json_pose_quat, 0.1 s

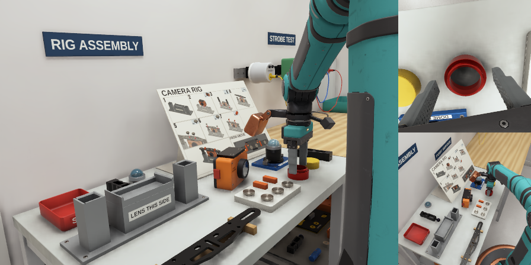R 435 -399 35, 0 0 -100, -25 97 0, 77. Camera -36 334 323, 76 -61 -21, -63 -77 -5
{"arm": {"position": [0.435, -0.399, 0.035], "rotation": [0.000, 0.125, -0.992, 0.000], "gripper": 0.077}}

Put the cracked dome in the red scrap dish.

{"arm": {"position": [0.447, -0.405, 0.086], "rotation": [0.001, 0.211, -0.977, -0.001]}}
